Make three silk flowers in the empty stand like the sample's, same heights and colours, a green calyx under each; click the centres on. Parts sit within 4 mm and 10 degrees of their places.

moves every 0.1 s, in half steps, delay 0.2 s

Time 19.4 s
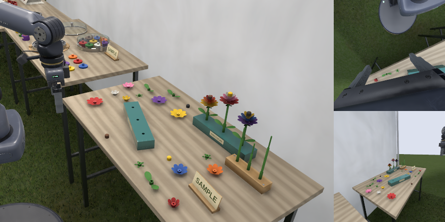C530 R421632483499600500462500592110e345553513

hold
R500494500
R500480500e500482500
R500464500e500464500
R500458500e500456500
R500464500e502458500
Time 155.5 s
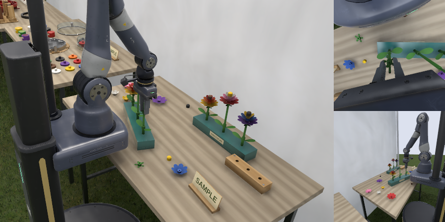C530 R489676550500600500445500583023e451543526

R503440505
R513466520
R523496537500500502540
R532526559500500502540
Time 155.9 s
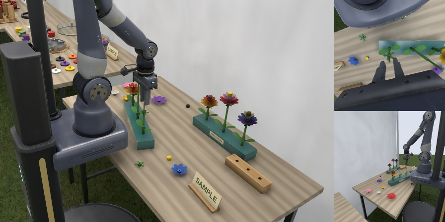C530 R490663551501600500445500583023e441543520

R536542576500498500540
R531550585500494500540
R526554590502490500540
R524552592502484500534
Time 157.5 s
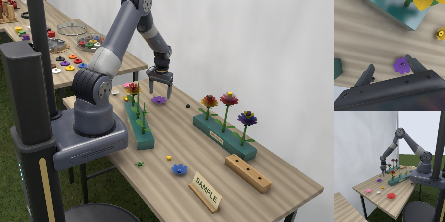C530 R506697628499600499410500544088e477576582

R496532548
R499518522
hold
hold
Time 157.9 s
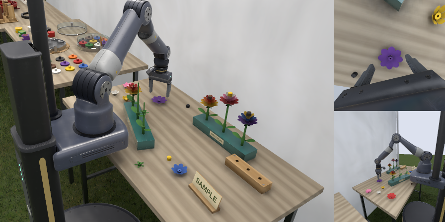C530 R505705642499600499410500543088e477586590

R500498498
R500502498
R500516498
R502530498
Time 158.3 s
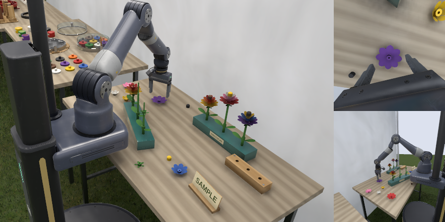C530 R505705643499600500410500543088e477586590

R502532498500500498500
R501528496
R501520496
R501514496
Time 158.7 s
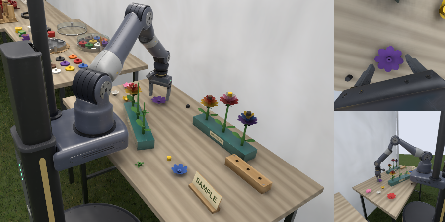C530 R505711643500600500410500543088e478590592

R500508498
hold
hold
R500498498502500500497
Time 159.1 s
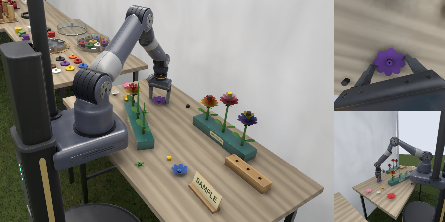C530 R506714643500600500410500543088e479592593

hold
R501498496500500500500
R500498498500500500497
hold
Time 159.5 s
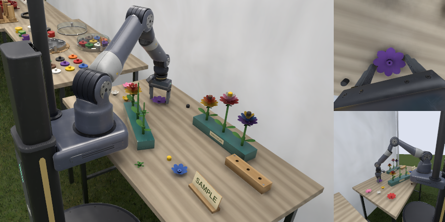C530 R506714643500600500410500543085e479592593

R498498498500500500497
hold
R501498496500500500497
hold
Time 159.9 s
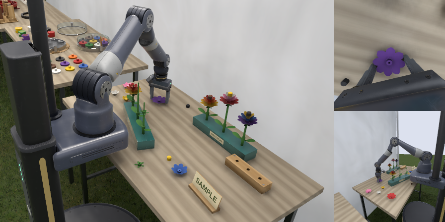C530 R506714643500600500410500543079e479592593

R500498498
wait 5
R499496496
hold
hold
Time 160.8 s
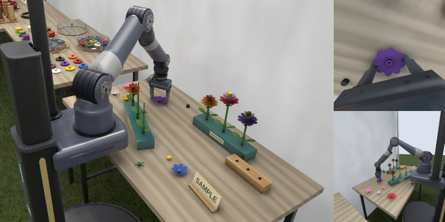C530 R506714642500600500410500543079e479592593

hold
R501474494
R500452488
R503438462
R505436436500502500500
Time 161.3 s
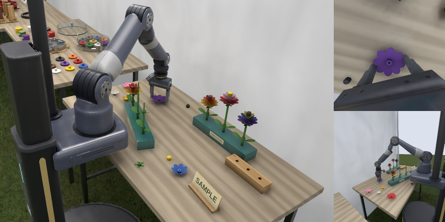C530 R506709641500600500410500543079e478588591

R505440416500504500500
R502448407500504500500
R503450402500504500500
R501452401
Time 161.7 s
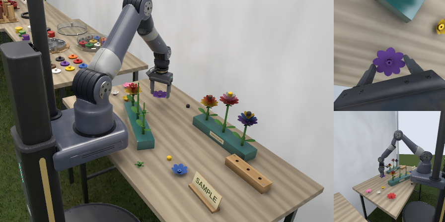C530 R506697625500600500411500545079e477573579

R499454401498504500500
R497452401
R495452400500504500500
R493452402500504500500
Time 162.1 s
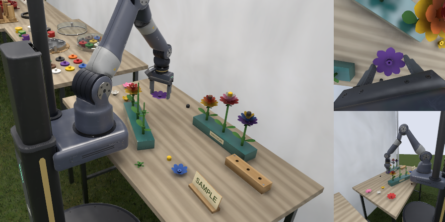C530 R505686604500600500412500547079e474560563

R491450404498504500500
R489448406498504500500
R486448407
R486446407500504500500
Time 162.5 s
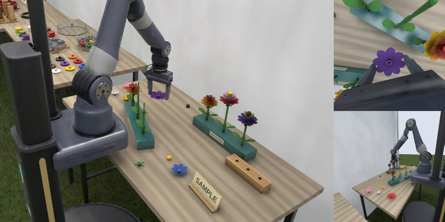C530 R503676584501600500413500550079e466550546

R484444411
R481446417498502502500
R483456433498502502500
R486470452
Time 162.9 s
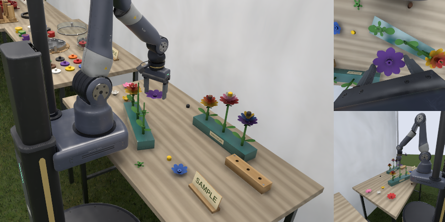C530 R498664565500600501414500552079e452544529

R493484475
hold
hold
hold
